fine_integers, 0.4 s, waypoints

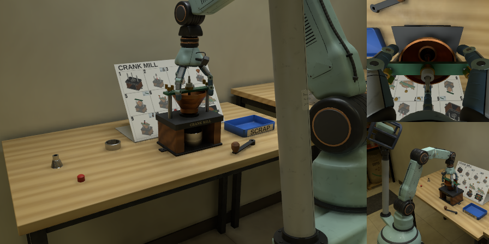R 481 69 191, 1 1 -100, 48 88 1, 127, tips 0 -72 147, 62 36 146, -62 36 147. Base. Camera -423 622 431, 82 -48 -31, -51 -86 -1
48148,6928,19075,7797,30336,127,12737,0,-7222,14675,6182,3600,14639,-6182,3554,14687,0,0,0

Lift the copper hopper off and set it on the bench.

48174,6917,19078,7799,30338,128,11197,0,-6603,14676,5282,3066,14634,-5481,3195,14682,2,6,2
